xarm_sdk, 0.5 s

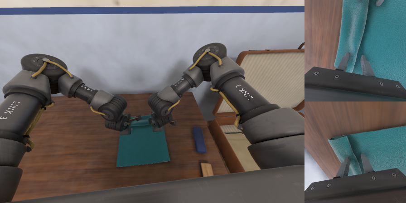R 448 -48 152, 39 12 -91, -92 0 -39, 35. L 447 98 152, 39 -12 -91, -92 0 -39, 35. Base. Head -6 49. Camera 128 -8 730, 66 -7 -75, -10 -100 0
right.set_servo_cartesian([447.7, -48.2, 152.5, -156.9, 6.5, -87.3])
right.set_gripper_position(270)
left.set_servo_cartesian([446.5, 98.1, 152.4, -156.7, -6.3, -92.9])
left.set_gripper_position(268)
base.move(0.0, 0.0, 0.0)
head.move(-5.7, 48.8)

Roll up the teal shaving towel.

right.set_servo_cartesian([444.4, -47.8, 173.7, -165.2, 4.9, -88.9])
right.set_gripper_position(338)
left.set_servo_cartesian([443.7, 97.0, 173.2, -164.9, -4.8, -91.3])
left.set_gripper_position(336)
